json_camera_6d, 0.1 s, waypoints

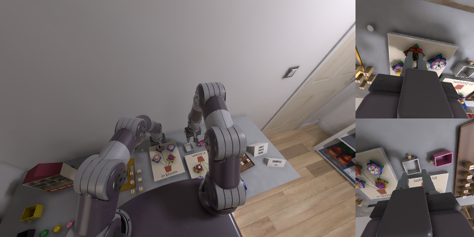R 94 142 870, 0 65 76, 96 -21 17, 38. L -126 197 889, 0 64 77, 96 -23 18, 14. Base. Head -17 50. Camera 867, 0 -64 -76
{"right": {"position": [0.094, 0.142, 0.870], "rotation": [-0.270, -0.730, 0.628, 0.963, -0.205, 0.175], "gripper": 0.038}, "left": {"position": [-0.126, 0.197, 0.889], "rotation": [-0.290, -0.735, 0.613, 0.957, -0.225, 0.183], "gripper": 0.014}, "base": [0.000, 0.000, 0.000], "head": [-0.300, 0.869]}

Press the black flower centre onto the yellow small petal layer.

{"right": {"position": [0.094, 0.141, 0.870], "rotation": [-0.278, -0.729, 0.626, 0.961, -0.216, 0.176], "gripper": 0.038}, "left": {"position": [-0.127, 0.201, 0.892], "rotation": [-0.298, -0.734, 0.611, 0.955, -0.225, 0.194], "gripper": 0.000}, "base": [0.000, 0.001, 0.000], "head": [-0.298, 0.869]}
